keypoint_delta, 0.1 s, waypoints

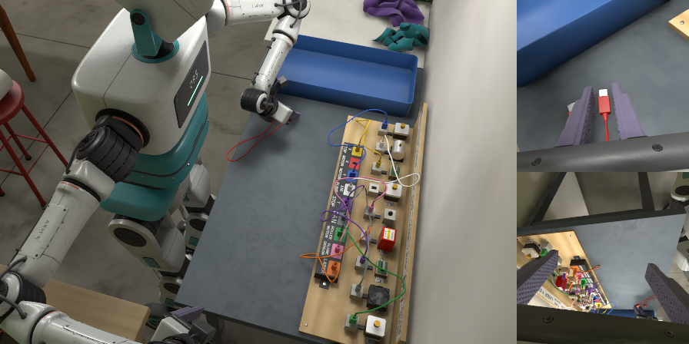R -58 903 291, 33 82 47, -82 0 57, 128. L 117 1102 1067, 48 71 51, 73 1 -69, 26. Base. Camera 1124, 0 80 60, 100 -1 0

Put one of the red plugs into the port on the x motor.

R500500500504500498496500503 L496499495500498501500498501 B500500500
